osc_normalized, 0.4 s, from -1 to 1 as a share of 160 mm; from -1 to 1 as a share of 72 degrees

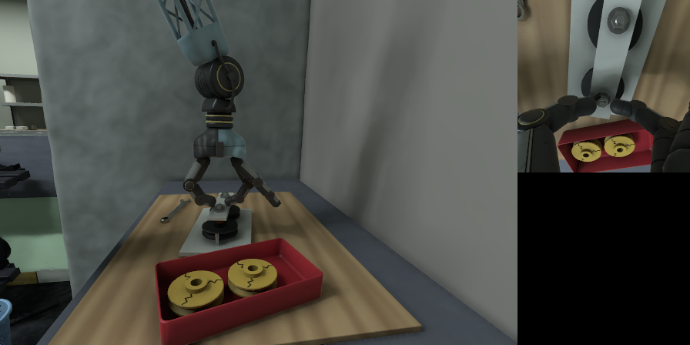R 633 183 102, 0 0 -100, 100 -1 0, 18, tips 0 -22 158, 30 125 157, 0 19 160, -30 125 157. Camera 629 -373 299, 16 96 -21, 99 -16 2

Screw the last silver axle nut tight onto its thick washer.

[-0.003, 0.004, -0.001, 0.002, 0.004, 0.158, 0.92, 0.000, 0.037, 0.000, 0.000, 0.000, 0.000, 0.000, -0.042, 0.001, 0.000, 0.000, 0.000]
